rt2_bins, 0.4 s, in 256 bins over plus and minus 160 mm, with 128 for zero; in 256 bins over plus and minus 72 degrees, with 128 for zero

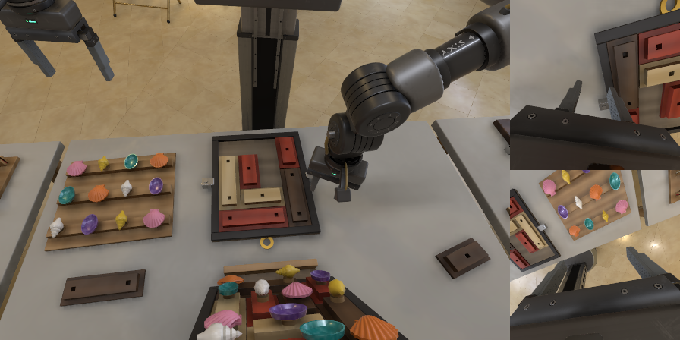R 404 -349 1073, 0 0 -100, 0 -100 0, 110. L 492 179 844, 0 0 -100, -29 -96 0, 47. Camera 807 32 1393, -54 -4 -84, -9 100 1

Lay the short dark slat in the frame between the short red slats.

0 128 128 128 128 128 128 0 156 209 128 129 128 99 145
